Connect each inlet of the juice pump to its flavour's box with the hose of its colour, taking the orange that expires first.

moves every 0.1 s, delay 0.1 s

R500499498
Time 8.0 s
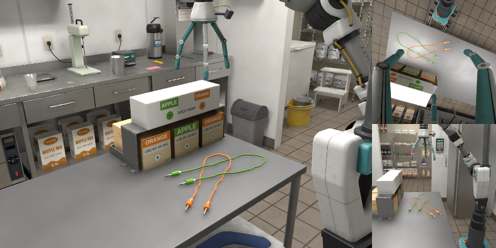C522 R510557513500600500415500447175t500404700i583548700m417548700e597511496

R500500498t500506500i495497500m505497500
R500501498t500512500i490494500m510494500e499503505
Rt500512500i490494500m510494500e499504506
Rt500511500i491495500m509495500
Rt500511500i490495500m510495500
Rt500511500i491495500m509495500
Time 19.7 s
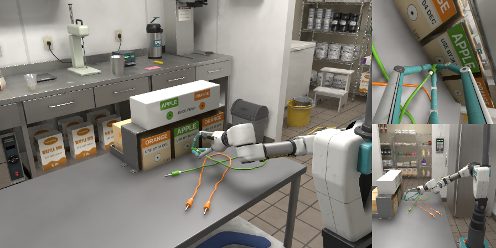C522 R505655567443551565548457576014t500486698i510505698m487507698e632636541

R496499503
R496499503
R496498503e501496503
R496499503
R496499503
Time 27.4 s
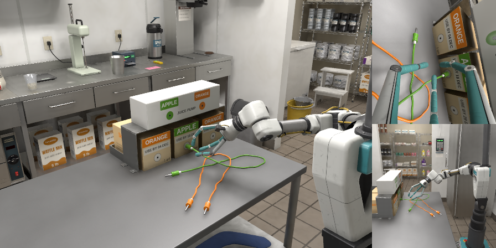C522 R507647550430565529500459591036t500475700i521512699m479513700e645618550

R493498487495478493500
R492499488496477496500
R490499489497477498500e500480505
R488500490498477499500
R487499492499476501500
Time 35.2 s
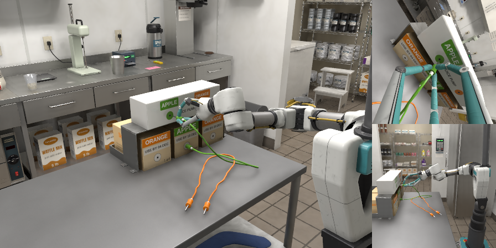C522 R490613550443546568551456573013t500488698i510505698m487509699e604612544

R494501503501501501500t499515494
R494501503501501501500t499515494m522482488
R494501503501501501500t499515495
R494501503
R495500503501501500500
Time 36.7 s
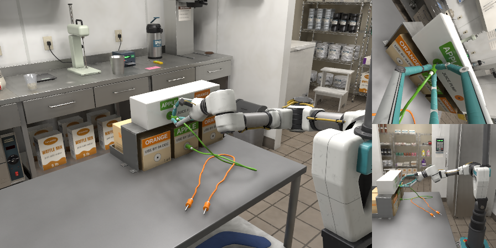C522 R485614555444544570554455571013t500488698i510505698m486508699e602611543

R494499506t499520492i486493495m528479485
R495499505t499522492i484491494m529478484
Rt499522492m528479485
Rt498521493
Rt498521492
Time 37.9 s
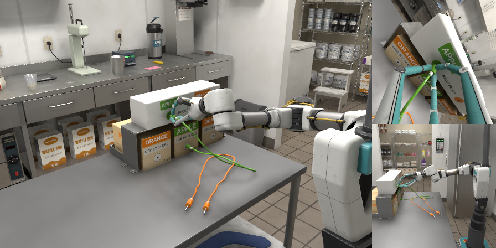C522 R484613556444544570553455572014t500487698i509505698m485508700e601611543

Rt500498500i502501500m499501499
R501499497t500497500i503502500m498501499
R503500495501500501500t500496500i503502500
R506500491502499502500t500498500i504503500
R509501488504498503500t500498500i504503500
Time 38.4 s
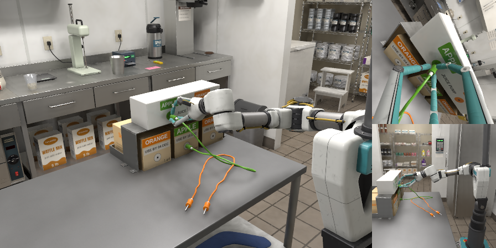C522 R484614556444544570554455571023t500482699i513507698m482510699e602612543

R511501487505498504500t500498501i504502501m500500501e514507504
R511502488505498504500
R509502489505498504500i501501501m500501501
Rt500505500i496498500m505498500
R502500496502499502500
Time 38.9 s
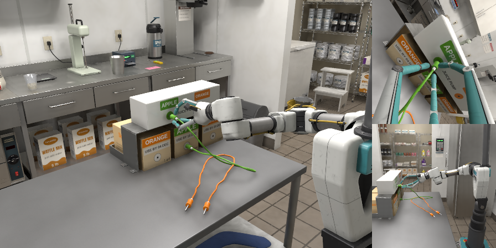C522 R488614552439536571554454570028t500480700i518510700m481510700e607615544

Rt500505500i496498500m505497500
R499499499t500505500i496498500m505497500
Rt500505500i496498500m505497500
R498499500t500505500i496498500m505497500
R497498501t500505500i496498500m505497500
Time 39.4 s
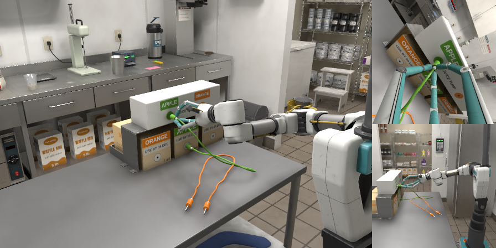C522 R488614552439535571554454570011t500489699i511507699m489506700e607615544

R496498503t500505500i496498500m505497500
R495497505t500501500i496497500m501499499
R493497508i496497500
R492497510t500506498i497498499m508496497
R491498512t500514495i491495496m519490493
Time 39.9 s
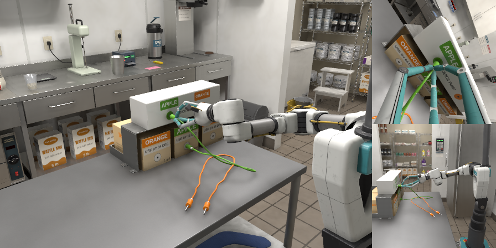C522 R487614553438535571554454570004t500490700i503502698m489505700e607615544

R491499513t500521492i485491492m527485488
R490498515m528485488e500494502
R490499515t500515495i492495496m521489492
R492499511t500509497i498498499m514492495
hold
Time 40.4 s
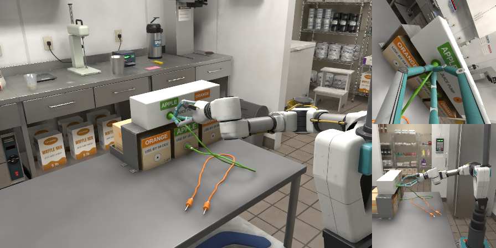C522 R485613555438535570554454570002t500492699i500501697m489506700e606613544

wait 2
R496500506
R498502503
R500503500
R501504497
R502505495
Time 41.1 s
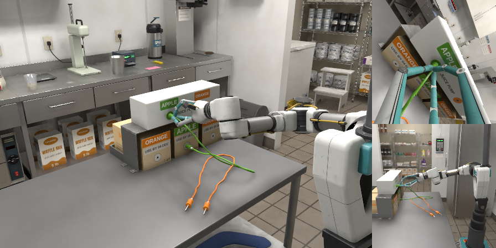C522 R485613556438535570554454570002t500491699i501501697m489506700e606614544

R503504494t500510497i495497498m516491494
R504504493t500510496i493495497m516490493
Rt500511496i491494496m517488493
Rt500512495i490493495m518488492
R503502495500500499500t500513495i488492494m518486491
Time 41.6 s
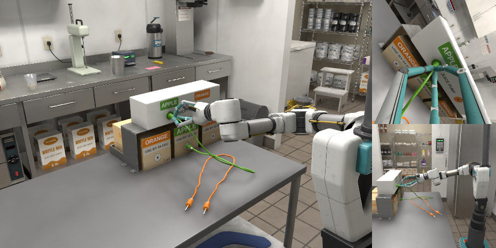C522 R485614555438534571555454570002t500493699i503503698m492507700e606615544

Rt500514495i487491494m519486491
Rt500515494i486490493m520485490
Rt500516493i484490492m521484489
R503502495t500513494i487491493m517486490
R504502494t500501498i500499498m503493496
R505501493t500487500i513507501m488501499
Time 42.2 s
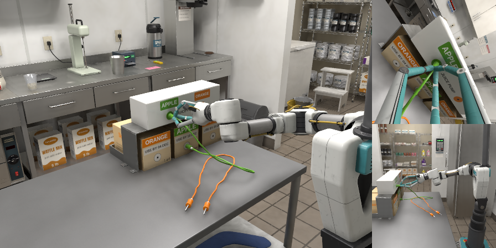C522 R486613555438534571555453569000t500493699i503502698m496508699e606615544

R505500493t500483501i518510502m482504501
R504494493t500483501i516510502m480506502
R506485490t500493500i508504501m490504501e500492502
R509477485500498500500t500499500m498501500e501488503
R512472481500496499500e505485506
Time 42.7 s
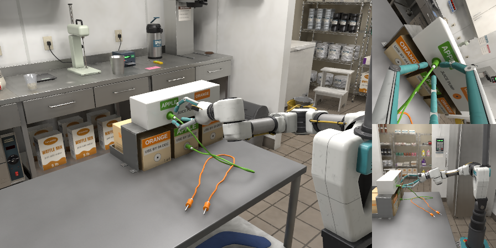C522 R488612552439535571554453570038t500474699i521512699m477512699e607615544

R513476480501491498500
R512483480501485496500
R510491481501480495500
R509496481501477495500e542494512
R508499481501475495500
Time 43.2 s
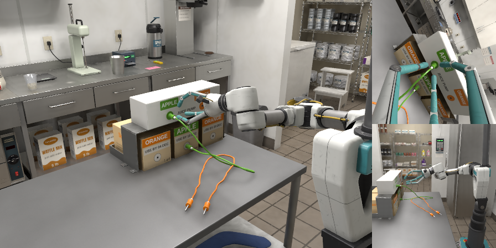C522 R492604544429537560539451578037t500475699i522512699m478512699e612610548

R507501481501475494500
R507503481501475494500
R506505481500475494500
R506508481500475495500
R506511481500475495500e537491504
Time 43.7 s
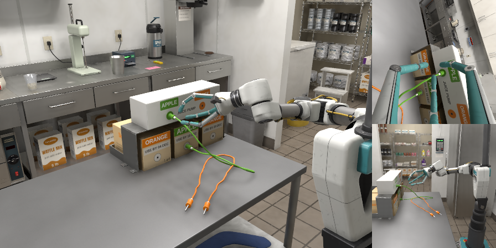C522 R495606535416543533507448585037t500475699i522512699m478512699e629607552

R505513482501475495500e535489504
R505516482501475495500e531486503
R504517482501475494500
R504517482501475494500
R504517482501475494500
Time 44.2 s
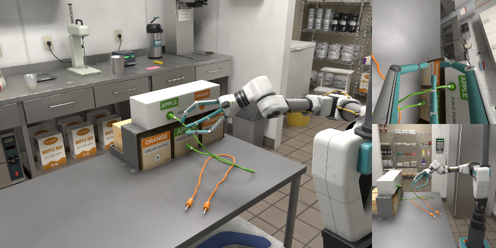C522 R497613526413549503473447581037t500475699i522512699m478512699e641603553

R504517482500476495500
R503517482500476495500
R503518482501476494500
R502517481501475494500
R502517480501475494500
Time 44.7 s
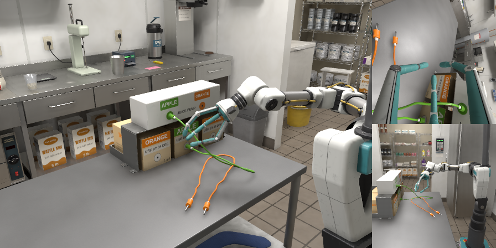C522 R499621518421555475444450566037t500475699i522512699m478512699e645596554

R502517480501475494500
R502517479501475494500
R501517479501475494500
R501518479501475494500
R501517479500475495500
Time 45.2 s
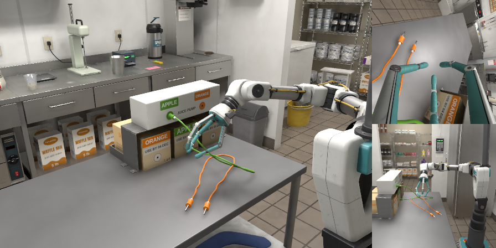C522 R501629509438562451421454542037t500475699i522512699m478512699e637594554

R501517479500475495500
R501518479501475495500e462507494
R500520479501476494500
R499525479501479495500
R498535480501484496500
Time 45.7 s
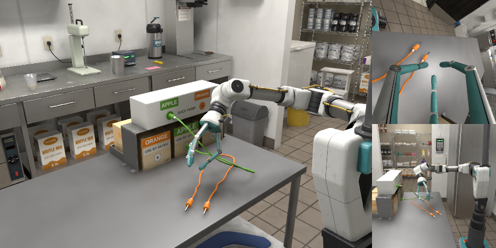C522 R503637500463566434409460512037t500475699i522512699m478512699e623598552

R498540483501489497500
R498540486
R497532490
R498524492e498511498
R498515495e500506499
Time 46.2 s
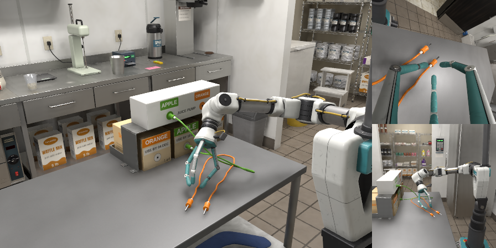C522 R503652494474567431407463500037t500475699i522512699m478512699e614605549

hold
hold
hold
hold
R495502491500497500500
R491505483500494500500
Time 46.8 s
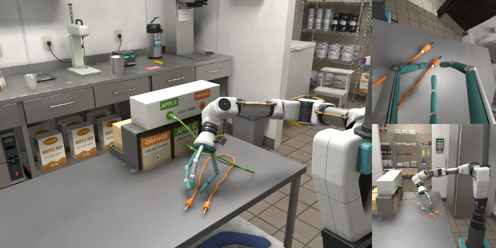C522 R503655493473567431407463500037t500475699i522512699m478512699e614607549

R488510478500494500500
R489513477500495500500
R492514481
R495513485
R497512490
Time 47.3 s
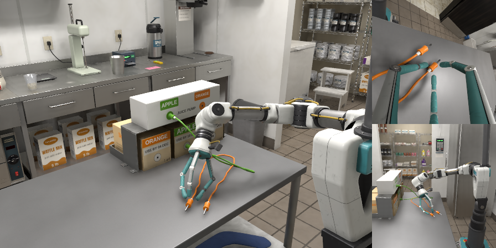C522 R499660486478567429407463494037t500475699i522512699m478512699e606610545

R498510494t500503500i498499500m502499500
R499507496t500507500i493496500m507496500
Rt500510501i490494500m509494501
R499505498t500508501i490495500m509494501
R499504498t500502499i494497498m504495498
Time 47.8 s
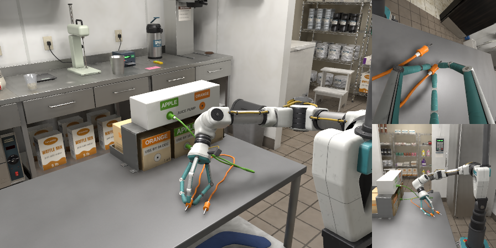C522 R499662484478567429407463494020t500485699i515508699m486510699e606611545

Rt500507496i487493494m512489493
Rt500513494i480489490m519485489
R499501499
R500497499m518486492
R500492499m517486492e500492502
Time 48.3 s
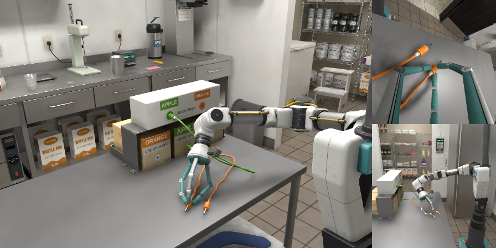C522 R499662484478566429407463494015t500487698i512507698m488510698e606612545

R500487499i484491494
R500484499i487493495m518485491
R500483499t500508497i497499499m511489494
R500487499m511488494
hold
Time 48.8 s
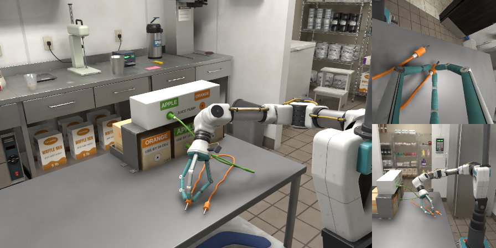C522 R499658484478567429407463494013t500487698i509505696m488510698e606609546

hold
hold
Ri497498500m511487495
hold
R501494497t500511496i494497499m513485493
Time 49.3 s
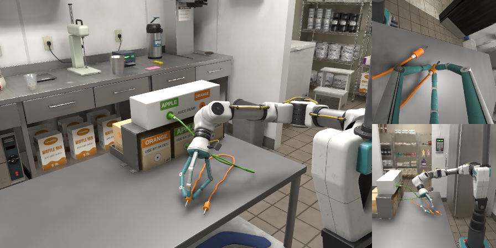C522 R499656484478567429407463494014t500486698i509505697m487509698e606608546

R504484494500502500500t500512496m515485492
R505480496500506501500i494497498
R504484503500513502500i495497498
R501492511500519502500
R499497515500523502500m515485492e536496511
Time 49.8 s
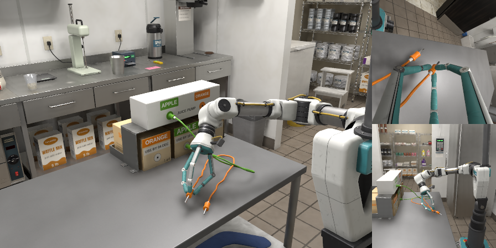C522 R499651484471567431408462502013t500486698i508504697m486508698e610606548

R497499516499525503500e536495510
R497499516499525503500t499513495i496497499e535495508
R497499516499525503500
R497500516500525503500
R497500515500526503500t499513495i497497499m516484491
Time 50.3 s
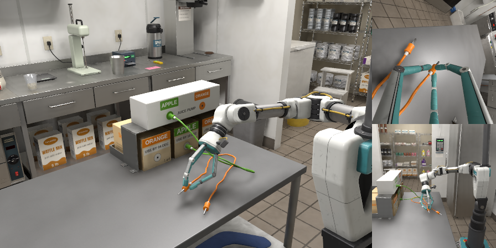C522 R497651492447565445415459533013t500486697i508504697m486508698e623604552

R496500514499526503500
R496499514499525503500
R496499513499525503500t499514495i498498499
R495499514499525504500
R495499514499526504500
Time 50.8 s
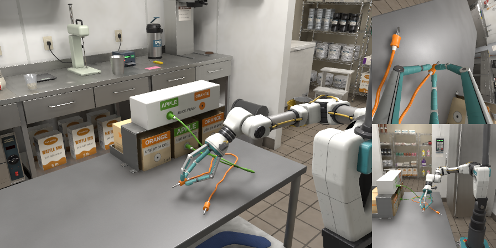C522 R494652500429563467433457561013t500486697i509504697m487508698e632607552

R494499515500526504500
R494499515500526503500t499514495i499499500m516483491
R494499515500526503500t499514495
R494499515500526504500t499514495
R494499515500526504500t499514495i498498500e487533485
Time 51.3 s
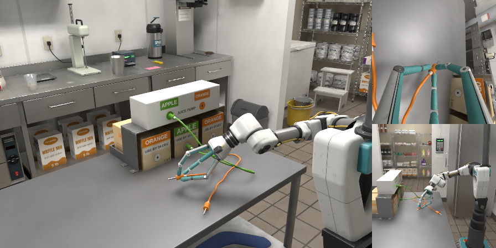C522 R491652508420559493460455580014t500486697i509504697m487508698e632622548

R493499514500526504500
R493499515500526503500
R492500515499526503500
R492499515500526503500
R492500514500526503500e470518482
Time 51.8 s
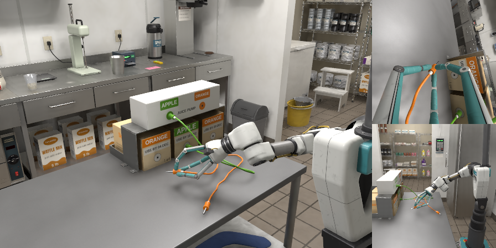C522 R488652517420556522493455589014t500486697i509504697m487508698e625635541

R492500514500525503500
R492500514500525503500
R491500514500526503500
R491499515500526503500e463509479
R490499515500524502500
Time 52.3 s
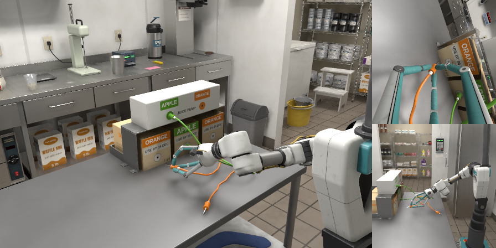C522 R485652525431553549527456586014t500486697i509504697m487508698e612642533

R489500516500522502500
R487501518500517502500
R484503520500511501500
R484503520e489494498
R486503516e494493502
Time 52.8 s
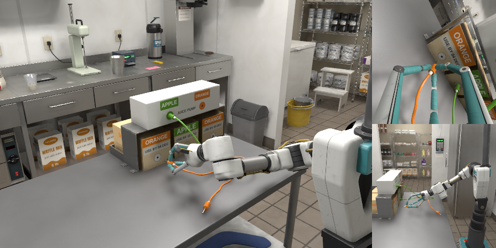C522 R481652534444552564548458577014t500486697i509504697m487508698e599643525

R491501511
hold
R498499501
hold
hold
R499499499
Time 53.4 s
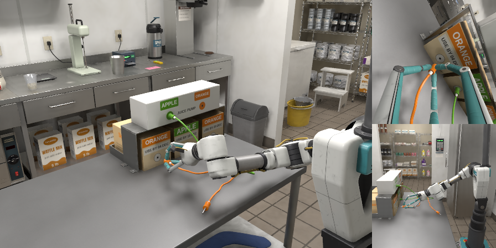C522 R478653538444552565549458576014t500486697i509504697m487508698e598641526

R498500500501500500500
R496500502501500501500
R495501503
R495501503501499501500
R495501503502499501500
R495501503
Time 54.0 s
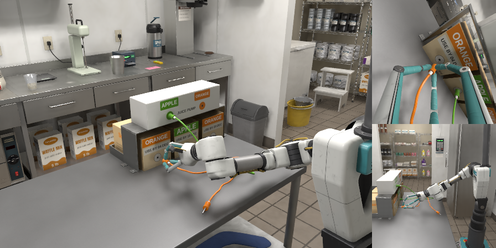C522 R476654539443551565549457576014t500486697i509504697m487508698e597641526

R494501504
R495500504
R495499504
R496499503
R496499502
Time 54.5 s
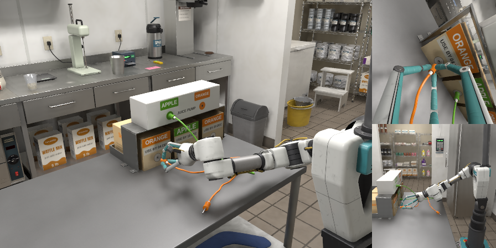C522 R474654541443549566549456576014t500486697i509504697m487508698e597641526

R496499502
R496499503
R496499503
R495499503
R495498504e499495503
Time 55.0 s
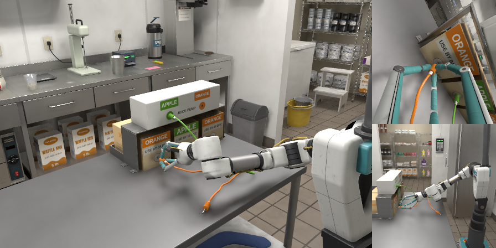C522 R473654543443549566549457576014t500486697i509504697m487508698e596641526

R495498504
R495499505t499515495m517483491
R494499506t499517494i496497499m520481489
Rt499519493i493495498m523480488
Rt499520492i492494497m525479486
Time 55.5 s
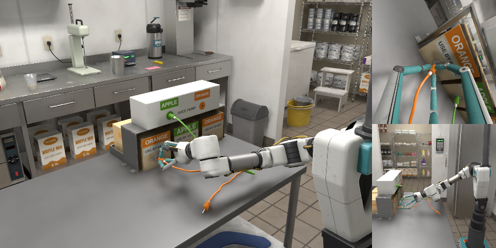C522 R471654544443550565549457576013t500486697i508504697m485507698e596639526

R496499504501500501500t499520492i493494497m523481487
Rt499518494i494494498m523481488
Rt499518494i495494498
Rt499517494i496495498m522482489
R499499501t499508497i498498499m510492496
R499499500t500500499i500501500m500500501
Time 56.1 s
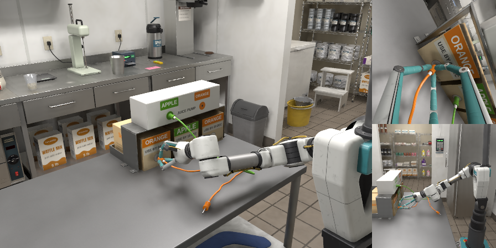C522 R471654545443549565549457576013t500486697i507504697m485507698e595639526

R500499500t500499500i501501500m499500500
R500499499500500500500t500499500i502501500m499501500
R501499498t500499500m500500499
R502499497
R504500495502500501500
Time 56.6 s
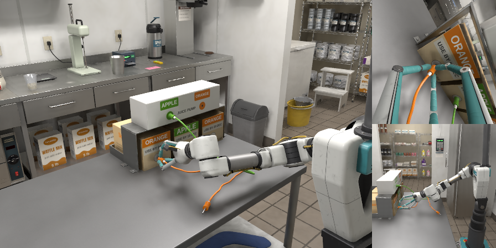C522 R471654545442549565549457576018t500484697i509505697m482509699e596639526

R506501492504499503500
R509503488506499505500
R511504486507499506500e514511500
R511504487507499506500e514510500
R509502489507499506500t500495503i504502503m499502502e512508500
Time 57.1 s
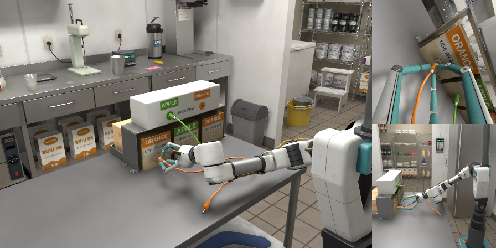C522 R474655542439542568551455573018t500484697i509505697m483508698e600643526

R505501492506499505500t500499503i501500503m502500502e509506500
R502501495i499499502m503500501
R500500499t500505500i495498500m505498500
Rt500506500i495497500m505497500
R499499500t500506500i495497500m505497500
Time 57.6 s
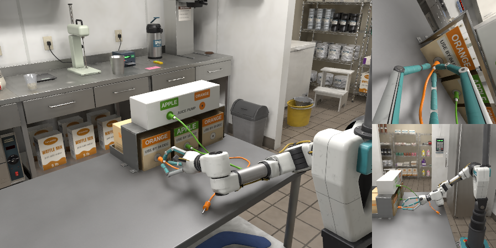C522 R476655540437534569552453571017t500483700i509505700m485509700e602645526

R499499500t500505500i495497500m505497500
R497498502t500506500m505497500
R496498504t500506500i499500500m505497500
R494498506t500506499i500500499m501500499
R492497510t500507497i491495496m509495496
